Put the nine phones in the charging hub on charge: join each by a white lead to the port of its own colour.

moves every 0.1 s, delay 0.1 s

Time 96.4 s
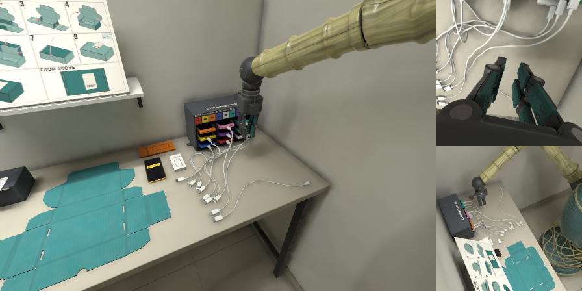C534 R535593413500600501599500517033e594489319

R546508465500537500500
R544509466500538500500
R543508467499539500500
R544508467499539499500e505481470
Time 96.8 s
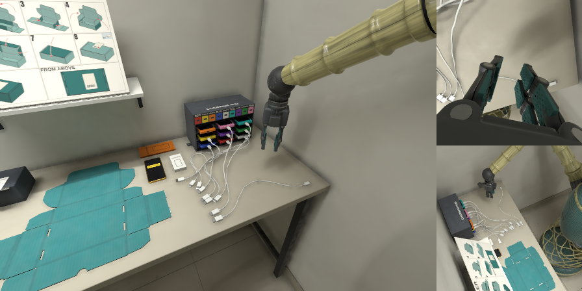C534 R554597397499600501592501460033e599479304

R545509467499538499500e504482470
R544511467499536500500e500483473
R541515468499533499500e498486479
R532524475499526499500
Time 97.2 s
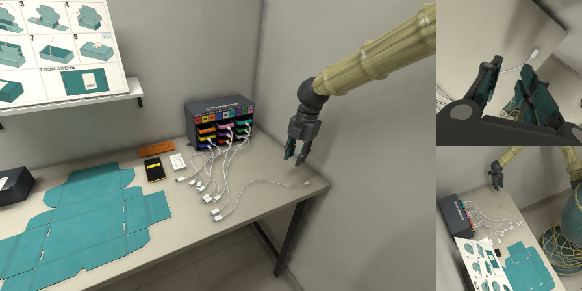C534 R576604381500600500552500415033e601471292

R520534485500518499500
R509535494500510499500
R502528498
R500516500
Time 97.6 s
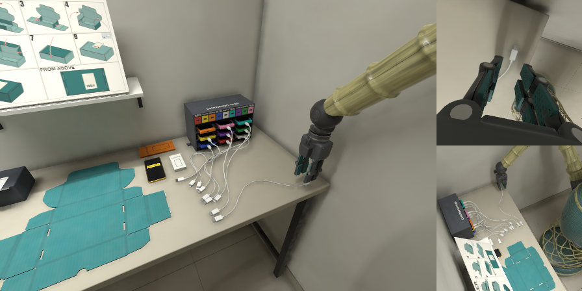C534 R580618378500600500541500409033e598473296

R500506500
R499501500500500500500
hold
hold
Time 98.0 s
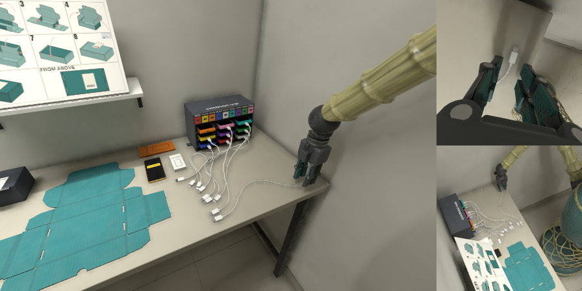C534 R579619379500600500541500409033e598474298

hold
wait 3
R500506500500500500490
R500513500e502506509
R500515500e502507510
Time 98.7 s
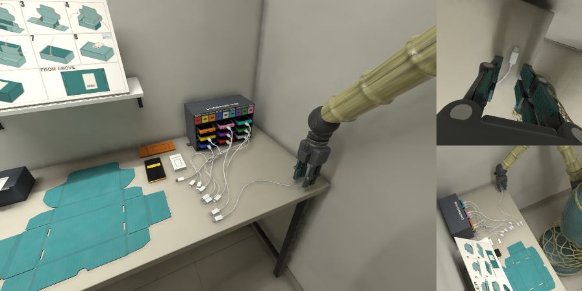C534 R579621379500600500541500409022e598475300

R500513500e500506508
R499507499
hold
hold
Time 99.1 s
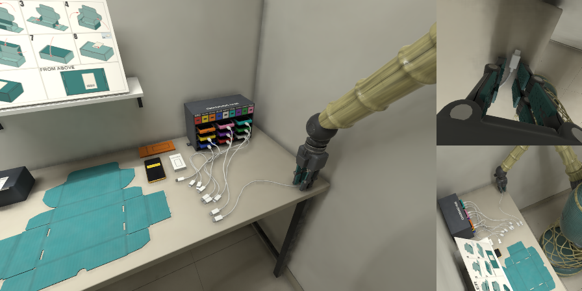C534 R579625379500600500541500409023e598477302

R500500500500499500477
R500500500
R500499500500500500500
hold
